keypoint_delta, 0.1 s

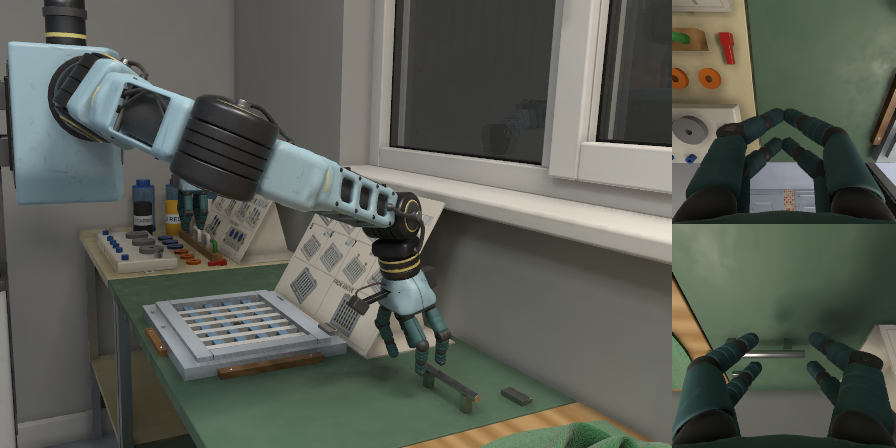R 130 357 906, 22 97 14, -49 -2 87, 52, tips 18 -34 131, 19 34 131, -19 34 131, -19 -34 131. L -341 285 1523, 0 100 0, 46 0 -89, 0, tips 19 6 131, 19 -7 131, -19 -9 130, -19 4 130. Base. Camera 421, 0 18 98, 100 -3 0

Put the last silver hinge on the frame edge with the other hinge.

R557505469536485513530487520t500500500i500500500m500499500r500500500 L500500500500501500500501500t500499499i500504498m500503499r500496499 B500500500
